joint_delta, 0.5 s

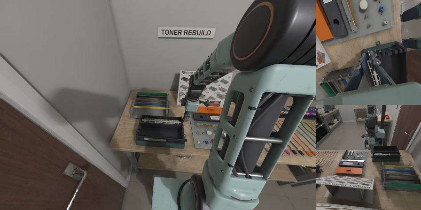R joints 3 18 3 120 -1 41 -90, 442 -6 1015, 3 0 -100, -100 0 -3, 13. Torso joints 421. Base. Camera 1 141 1561, 71 6 -70, 8 -100 0

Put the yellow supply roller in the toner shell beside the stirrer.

R454567512362488579562520 B500500500
